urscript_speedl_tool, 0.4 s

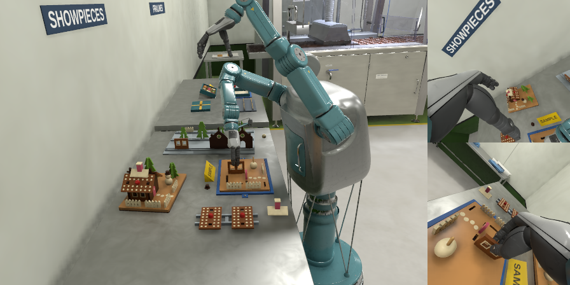R 59 643 1289, 1 100 -8, -6 -8 -99, 3, tips 15 37 124, 21 55 126, 4 56 125. L -4 187 1304, -6 100 -1, 98 6 20, 96, tips 15 12 123, 21 -106 124, 4 -106 125. Base. Camera 711, -2 39 92, 100 6 0

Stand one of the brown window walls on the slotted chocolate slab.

speedl(in_tool([0.002, 0.007, 0.006, 0.11, -0.04, 0.00]), a=5) # right
rq_move(255) # right
set_thumb([-0.005, -0.025, 0.008]) # right
set_index([0.001, 0.017, 0.007]) # right
set_middle([-0.002, 0.005, 0.001]) # right
speedl(in_tool([0.000, 0.000, 0.000, 0.00, 0.00, 0.00]), a=5) # left
rq_move(0) # left
set_thumb([0.000, 0.000, 0.000]) # left
set_index([0.000, 0.000, 0.000]) # left
set_middle([0.000, 0.000, 0.000]) # left
set_base([0.000, 0.000, 0.000])
